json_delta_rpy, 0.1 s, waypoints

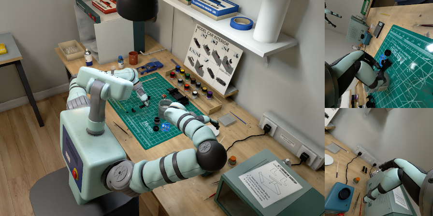R 503 -157 1063, 30 -11 -95, 89 -32 32, 81, tips 13 -10 103, 18 89 104, 3 90 105. L 469 304 886, 30 4 -95, -8 100 2, 3, tips 14 -27 91, 15 -48 92, 5 -37 53. Base. Camera -112 -717 1889, 43 62 -66, 84 -54 3

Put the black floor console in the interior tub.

{"right": {"position": {"x": 0.0, "y": -0.1, "z": -0.3}, "rotation": {"roll": 0.0, "pitch": -0.4, "yaw": 0.7}, "thumb": {"thumb_x": 0.0, "thumb_y": 0.1, "thumb_z": 0.0}}, "left": {"position": {"x": 9.8, "y": 2.0, "z": 7.5}, "rotation": {"roll": -3.7, "pitch": -0.9, "yaw": 12.3}, "grip": 0.01, "thumb": {"thumb_x": 1.1, "thumb_y": -7.9, "thumb_z": -3.3}, "index": {"index_x": 1.3, "index_y": 7.0, "index_z": -4.0}, "middle": {"middle_x": 0.0, "middle_y": 0.0, "middle_z": -0.1}}, "base": {"forward": 0.0, "left": 0.2, "turn_left": 0.0}}
